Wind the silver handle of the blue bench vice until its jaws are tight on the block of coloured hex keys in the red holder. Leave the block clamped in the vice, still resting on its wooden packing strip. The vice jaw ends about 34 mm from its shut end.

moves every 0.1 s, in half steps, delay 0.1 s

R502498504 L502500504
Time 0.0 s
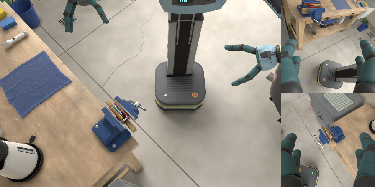C563 R442634385516566427402505482112t519434631i519566631m481566631r481434631e419662463 L569669357417554511488462592111t519566631i519434631m481434631r481566631e646677410

R502504504 L502504504
R502516504e500516500 L501516502e499516498
R501532502e500532500 L501532502e499534498
R503548501e500548500 L501550502e497550499
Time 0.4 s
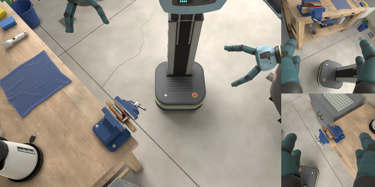C563 R442636386516566427402505482112t519434631i519566631m481566631r481434631e419663464 L569670357417554511488462592111t519566631i519434631m481434631r481566631e646678410

R503558501e500558500 L501558502e499556503
R502560504e501560502 L501560502e499556503
R502554504e500556500 L502554504e500552500
R502550504e500550500 L502550504e499552498
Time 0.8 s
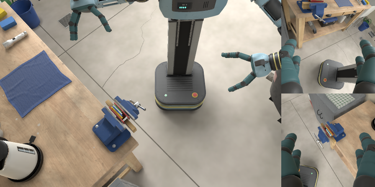C563 R442646385516566427402505482112t519434631i519566631m481566631r481434631e419673464 L569681357417554511488462592111t519566631i519434631m481434631r481566631e646687410

R502550504e500550500 L504550503e499552498
R501552502e500552500 L503552501e499552498
R501548502e499548498 L501548502e499552498
R501538502e499538498 L501538502e497546495
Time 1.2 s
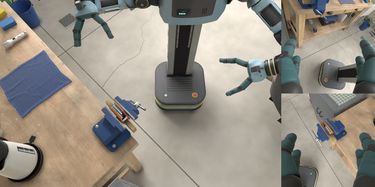C563 R442655385516566427402505482112t519434631i519566631m481566631r481434631e419682464 L569690357417554511488462592111t519566631i519434631m481434631r481566631e646696410

L502520504e497528495
hold
hold
hold
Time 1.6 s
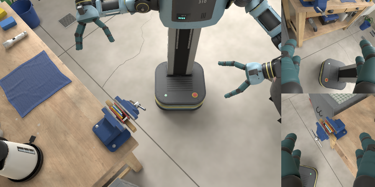C563 R442659385516566427402505482112t519434631i519566631m481566631r481434631e419687464 L569693357417554511488462592111t519566631i519434631m481434631r481566631e646702409

R504500503
hold
L496502502
L465510511500498500500
L425522521500494500500
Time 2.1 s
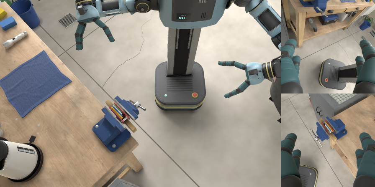C563 R442659385516566427402505482112t519434631i519566631m481566631r481434631e419687464 L569694357417554511488462592111t519566631i519434631m481434631r481566631e646702409

L396528529500490500500
L383532531500490500500
L382530532500490500500
L382532532500490500500
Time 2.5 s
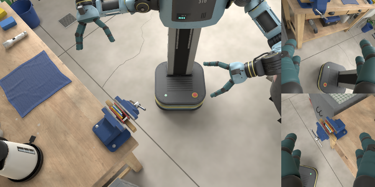C563 R442659385516566427402505482112t519434631i519566631m481566631r481434631e419687464 L553698360417555508484462591111t519566631i519434631m481434631r481566631e642705408

L382530532500490500500
L382532534500490500500
L382530532500490500500
L382530534500490500500
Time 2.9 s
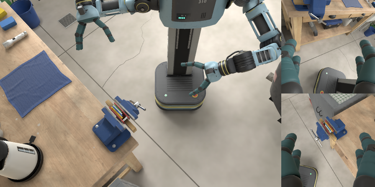C563 R442659385516566427402505482112t519434631i519566631m481566631r481434631e419687464 L532704365417555503478462590111t519566631i519434631m481434631r481566631e633708404

L383530531500490500500
L383532531498490501500
L382532532498488501500
L384532533500488500500e412512492
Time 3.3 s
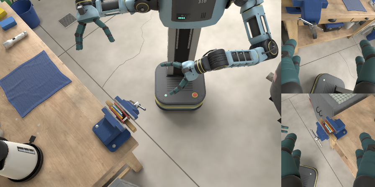C563 R442659385516566427402505482112t519434631i519566631m481566631r481434631e419687464 L511709370417556499473461588111t519566631i519434631m481434631r481566631e621710401

L398526528500490500500
L415522524500492500500
L447514516
hold
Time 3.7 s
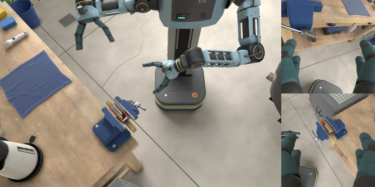C563 R442659385516566427402505482112t519434631i519566631m481566631r481434631e419687464 L493714375417556494468461586111t519566631i519434631m481434631r481566631e607711399

hold
hold
hold
hold
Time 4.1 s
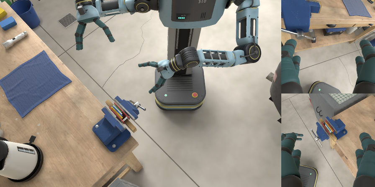C563 R442659385516566427402505482112t519434631i519566631m481566631r481434631e419687464 L489715376417556493467461586111t519566631i519434631m481434631r481566631e604711399

hold
hold
L504498503
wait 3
L476508481
L449520459
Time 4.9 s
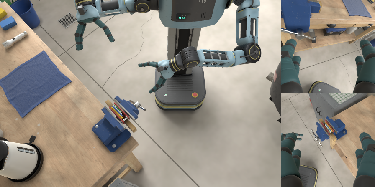C563 R442659385516566427402505482112t519434631i519566631m481566631r481434631e419687464 L489715376417556493467461586111t519566631i519434631m481434631r481566631e604711399

L437528447
L439532448
L456532458
L471534466
